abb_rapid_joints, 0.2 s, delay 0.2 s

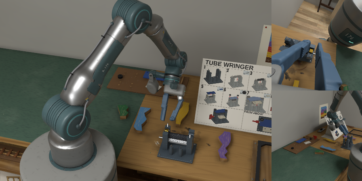R joints 15 45 102 -20 75 -18, 395 -185 161, -69 -17 -70, -26 97 3, 21. Torso joints 265. Base. Camera -662 -732 1238, 66 43 -62, 52 -85 -3
MoveAbsJ [15.0,45.1,102.0,-20.5,75.4,-17.7], vmax, fine, tool0;
g_MoveTo 20.7;
Set_torso [264.8];
Set_base [0.0,0.0,0.0];

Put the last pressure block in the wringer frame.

MoveAbsJ [3.9,51.2,93.3,-30.2,77.8,-24.2], vmax, fine, tool0;
g_MoveTo 23.6;
